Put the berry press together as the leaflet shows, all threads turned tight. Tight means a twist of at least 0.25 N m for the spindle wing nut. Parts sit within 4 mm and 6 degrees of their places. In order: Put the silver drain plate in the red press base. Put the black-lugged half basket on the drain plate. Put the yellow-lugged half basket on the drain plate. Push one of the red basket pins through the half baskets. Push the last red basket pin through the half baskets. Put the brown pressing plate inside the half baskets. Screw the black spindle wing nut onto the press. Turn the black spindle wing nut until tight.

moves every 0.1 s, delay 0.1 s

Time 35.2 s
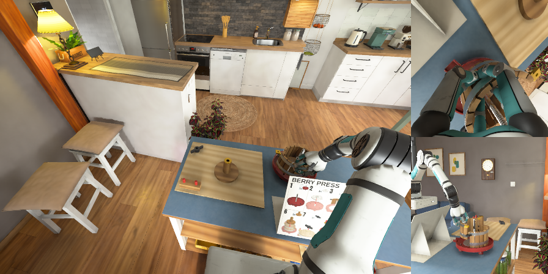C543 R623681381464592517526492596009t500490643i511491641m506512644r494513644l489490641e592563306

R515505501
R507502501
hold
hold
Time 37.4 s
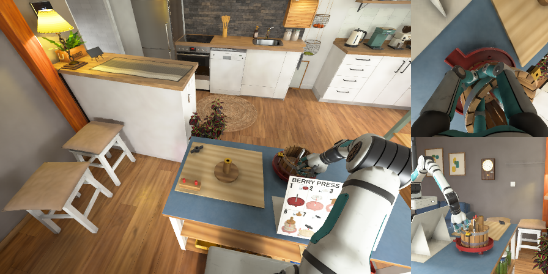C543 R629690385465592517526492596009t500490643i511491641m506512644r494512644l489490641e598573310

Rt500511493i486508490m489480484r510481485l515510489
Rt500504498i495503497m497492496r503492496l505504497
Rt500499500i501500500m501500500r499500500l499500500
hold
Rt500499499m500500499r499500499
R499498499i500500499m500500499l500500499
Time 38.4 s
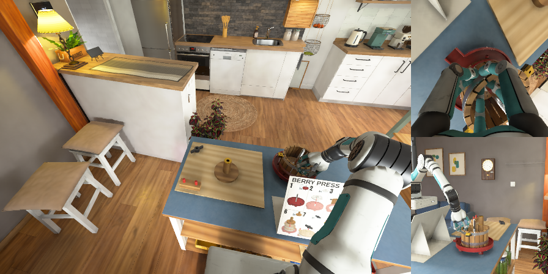C543 R629684385465592518526491596024t500482644i518489643m511518645r489518645l482489643e597571309

R476463497503495500500t500490502i512500503m506506501r494506501
R459472495505493500500l494501501
R450479495506491499500t500497500l498501500
R448485494506489499500i500501500l500501500
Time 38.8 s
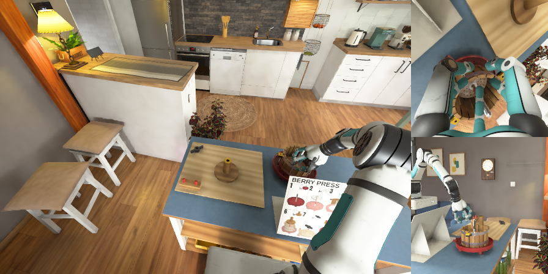C543 R617670384464591520518486597046t500469647i532489646m518525646r482525646l469489646e589559304

R447490494506488498500i499501500
R446492494507488498500
R446494494507487497500
R446497494507486496500
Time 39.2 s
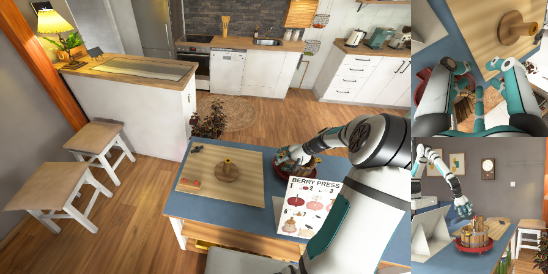C543 R594666382463590523500475597047t500468646i531490646m518525646r481526646l469490646e578548298

R446499495507485495500
R446500495506485495500
R446501494505485494500
R447502494505484493500
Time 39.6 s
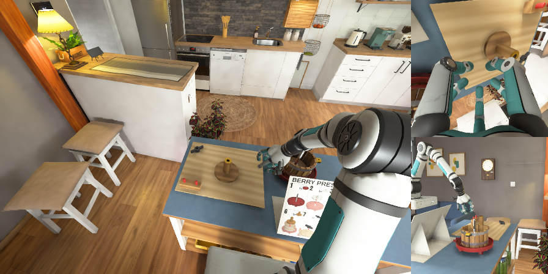C543 R570666380466591524477467592047t500468646i531490646m518525646r481526646l469490646e567542294

R447504495504484492500
R447506495503484491500
R448507496502484491500
R449508495500484491500
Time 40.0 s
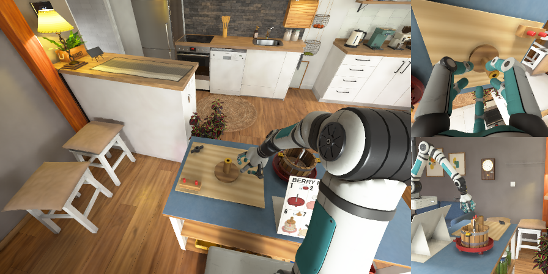C543 R547668378473594521451468581047t500468646i531490646m518525646r481526646l469490646e556540292

R449509496499484491500
R448510496499485491500
R448512496498485491500
R448514495497485491500
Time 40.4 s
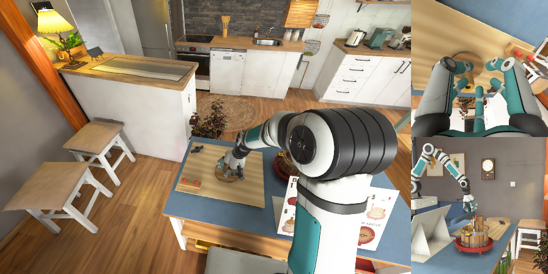C543 R525673377482597514430477567047t500468646i531490646m518525646r481526646l469490646e546541294

R449515496496486491500
R450516497496488492500
R452517497496490493500
R456517497496491494500
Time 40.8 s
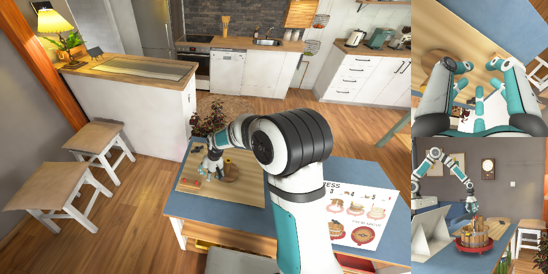C543 R503680375494600505416492553047t500468646i531490646m518525646r481526646l469490646e534547301

R464515497497493496500
R473513498498495498500
R482509498499497499500
R489506498
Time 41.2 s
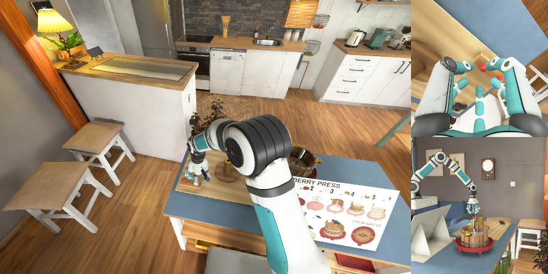C543 R489687375500600501411499545047t500468646i531490646m518525646r481526646l469490646e524554307

R495502499500499500500
R499500499
hold
hold
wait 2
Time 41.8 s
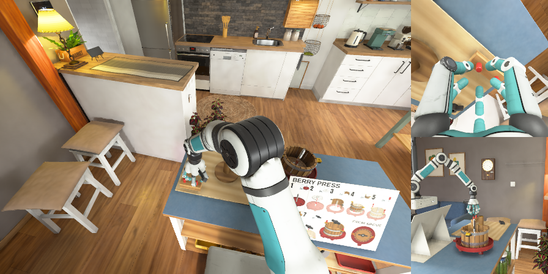C543 R486688375500600500410500544047t500468646i531490646m518525646r481526646l469490646e521556308

R502499498
hold
R502498499
hold
R501499499
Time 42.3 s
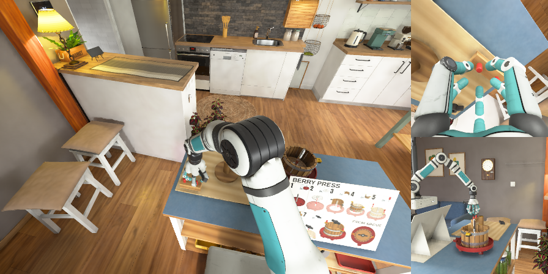C543 R487688374500600501410500544047t500468646i531490646m518525646r481526646l469490646e521556308

R501501499t500501500r500499500l501501500
R500510499t500505500i496501500m498497500r502497500l504502500
R500520499t500508500i493502500m495494500r505494500l507503500
R500523499t500510500i490503500m494491500r506492500l510503500
